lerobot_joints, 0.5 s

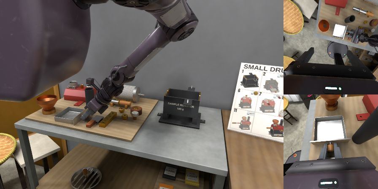R joints 77 17 -126 77 -8 10 -108, 495 69 30, 8 67 -74, 99 -12 0, 19. L joints 138 40 -130 109 -73 31 152, 462 212 352, 0 0 -100, 0 -100 0, 110. Torso joints 835. Base. Camera -243 -282 439, 92 12 -36, 14 -99 2
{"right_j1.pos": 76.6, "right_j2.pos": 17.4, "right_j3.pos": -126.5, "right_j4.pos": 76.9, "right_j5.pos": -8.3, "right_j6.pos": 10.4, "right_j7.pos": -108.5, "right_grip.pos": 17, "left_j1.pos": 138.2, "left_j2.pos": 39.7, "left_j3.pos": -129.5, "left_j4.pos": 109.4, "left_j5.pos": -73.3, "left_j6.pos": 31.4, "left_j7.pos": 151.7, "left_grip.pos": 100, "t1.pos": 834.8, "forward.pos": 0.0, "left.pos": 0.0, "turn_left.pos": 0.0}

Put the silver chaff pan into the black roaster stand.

{"right_j1.pos": 83.7, "right_j2.pos": 24.6, "right_j3.pos": -125.5, "right_j4.pos": 94.1, "right_j5.pos": -11.6, "right_j6.pos": 3.2, "right_j7.pos": -106.3, "right_grip.pos": 0, "left_j1.pos": 138.2, "left_j2.pos": 39.7, "left_j3.pos": -129.5, "left_j4.pos": 109.5, "left_j5.pos": -73.3, "left_j6.pos": 31.4, "left_j7.pos": 151.7, "left_grip.pos": 100, "t1.pos": 834.9, "forward.pos": 0.0, "left.pos": 0.0, "turn_left.pos": 0.0}
